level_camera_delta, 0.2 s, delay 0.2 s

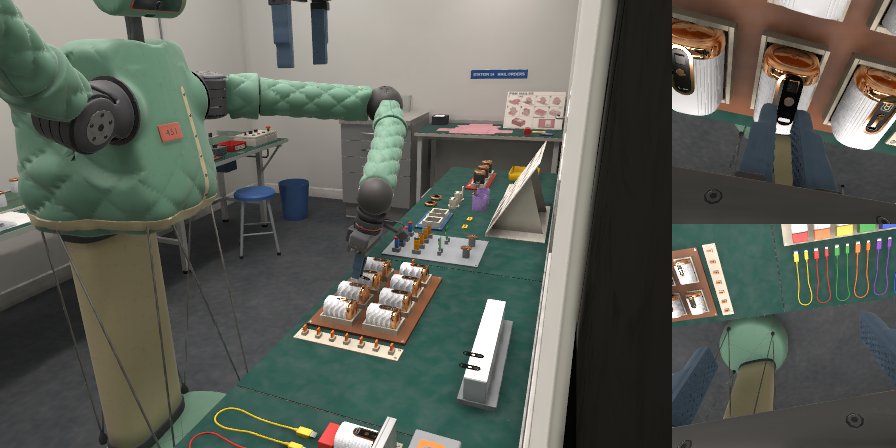R -44 8 719, 0 100 0, -34 0 -94, 110. L 38 530 1143, -21 97 10, -41 0 -91, 13. Camera 624, -1 33 94, 100 3 0

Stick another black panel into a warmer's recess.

R500500500500500500500 L497503502500500500497
